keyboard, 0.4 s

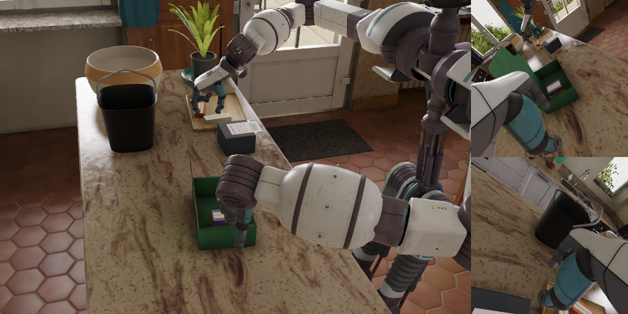R -72 807 1545, 0 100 9, -100 1 -4, 32, tips 21 22 153, 22 94 154, 9 54 93. L 26 764 860, 0 100 -1, 22 -1 -98, 38, tips 21 -18 153, 22 -98 155, 9 -55 93. Base. Camera 938, 2 55 84, 100 -3 0

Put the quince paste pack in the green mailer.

R> a17 f1 w97 e2 L> x1
